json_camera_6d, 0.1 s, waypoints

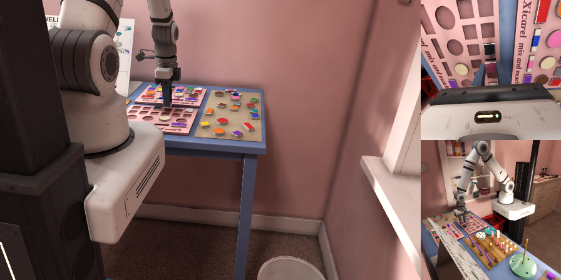R -144 -132 1109, -2 89 46, 12 -45 88, 25. Base. Camera 1229, 2 -88 -47
{"arm": {"position": [-0.144, -0.132, 1.109], "rotation": [-0.992, -0.076, 0.099, 0.123, -0.454, 0.882], "gripper": 0.025}, "base": [0.000, 0.000, 0.000]}

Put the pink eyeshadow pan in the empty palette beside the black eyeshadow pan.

{"arm": {"position": [-0.144, -0.122, 1.114], "rotation": [-0.993, -0.074, 0.092, 0.116, -0.453, 0.884], "gripper": 0.020}, "base": [0.000, 0.000, -0.001]}
